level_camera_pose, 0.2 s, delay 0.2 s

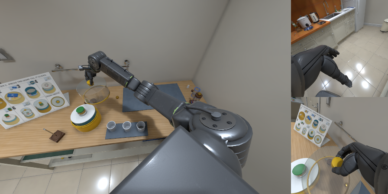R -355 401 482, -27 93 -24, -65 0 76, 29, tips 12 16 104, 20 56 105, 5 58 105, -9 36 47, -18 35 42. L -460 437 -92, -39 91 15, 24 -5 97, 81, tips 13 10 103, 18 -89 104, 3 -90 105, -11 -90 102, -24 -88 86. Base. Head -40 49. Camera 702, 0 75 66, 100 0 0
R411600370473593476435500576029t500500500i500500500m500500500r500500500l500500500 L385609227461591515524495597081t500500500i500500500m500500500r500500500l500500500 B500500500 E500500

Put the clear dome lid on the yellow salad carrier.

R398600354472593475434500575014t504536486i498483494m500483492
